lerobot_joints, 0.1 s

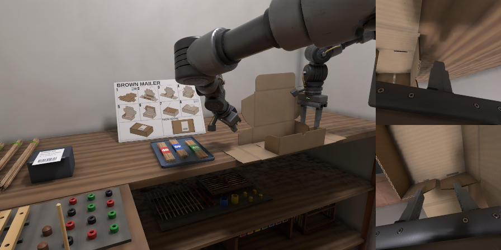R joints 95 26 -119 87 -63 5 -116, 564 -241 82, 1 0 -100, 100 -5 1, 61. L joints 75 23 -99 67 -31 8 49, 683 68 71, 30 -63 -72, 95 16 25, 0. Torso joints 764. Base. Camera -121 651 362, 88 -40 -26, -43 -90 -4
{"right_j1.pos": 95.1, "right_j2.pos": 25.9, "right_j3.pos": -118.9, "right_j4.pos": 87.4, "right_j5.pos": -63.4, "right_j6.pos": 5.4, "right_j7.pos": -115.5, "right_grip.pos": 55, "left_j1.pos": 75.5, "left_j2.pos": 22.6, "left_j3.pos": -98.6, "left_j4.pos": 67.5, "left_j5.pos": -30.5, "left_j6.pos": 8.4, "left_j7.pos": 49.3, "left_grip.pos": 0, "t1.pos": 764.1, "forward.pos": 0.0, "left.pos": 0.0, "turn_left.pos": 0.0}

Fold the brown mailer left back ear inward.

{"right_j1.pos": 94.0, "right_j2.pos": 25.6, "right_j3.pos": -119.4, "right_j4.pos": 86.5, "right_j5.pos": -62.8, "right_j6.pos": 5.2, "right_j7.pos": -115.9, "right_grip.pos": 57, "left_j1.pos": 72.9, "left_j2.pos": 22.4, "left_j3.pos": -98.1, "left_j4.pos": 70.0, "left_j5.pos": -27.8, "left_j6.pos": 2.9, "left_j7.pos": 49.2, "left_grip.pos": 0, "t1.pos": 763.3, "forward.pos": 0.2, "left.pos": 0.0, "turn_left.pos": 0.0}
